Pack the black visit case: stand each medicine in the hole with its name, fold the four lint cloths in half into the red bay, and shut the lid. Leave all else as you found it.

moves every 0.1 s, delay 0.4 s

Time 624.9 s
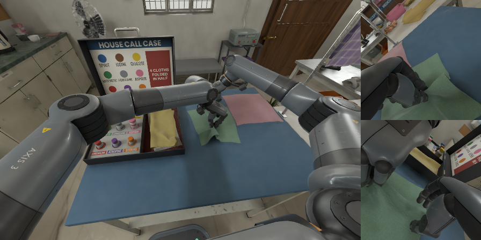C546 R538614386499600500400499493039t517519624i526575624m506575624r487540567e592560309 L539614355498600500400498492000t516463624i524449625m506451625r486458556e445553303 E489546

hold
hold
hold
hold
L497503500
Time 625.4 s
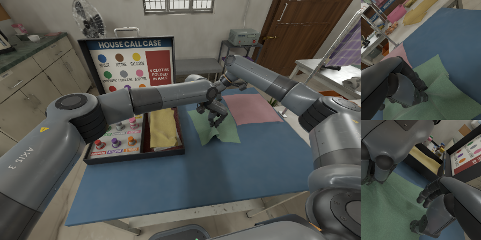C546 R538614386499600500400499493039t517519624i526575624m506575624r487540567e592560309 L539613355498600500400498492000t516463624i524449625m506451625r486457556e445553303 E489546

L494506500500500499500
L491508499
L490509499500500499500
L491508499
L494505499
L497503500
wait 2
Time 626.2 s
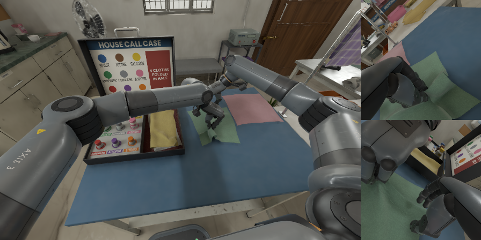C546 R538614386499600500400499493039t517519624i526575624m506575624r487540567e592560309 L536617354500600500400500492000t516463624i524449625m506451625r486457556e441555302 E489546

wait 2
Lt503480493i499510496m500506496r500500501
Lt502491496i500500499m500498498r500501505
Lt501503499i501490500m500488500r500503507
Lt501508499i501490499m500485500r500501506
Lt501510500i501485499m500485501r500500506
Lt501507500i501490499m500493500r500500504
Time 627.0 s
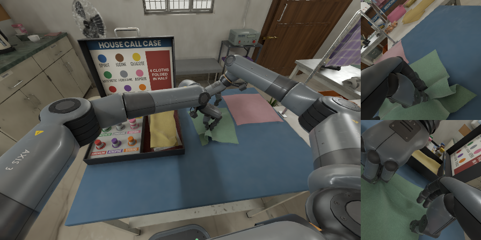C546 R538614386499600500400499493039t517519624i526575624m506575624r487540567e592560309 L534618354500600500400500492000t516463624i524449625m506451624r486457556e440555303 E489546

Lt500502500i500495500m500499500
hold
hold
hold
R504495497500498500500t500506500i500496500m500495500 L500495500e498494499
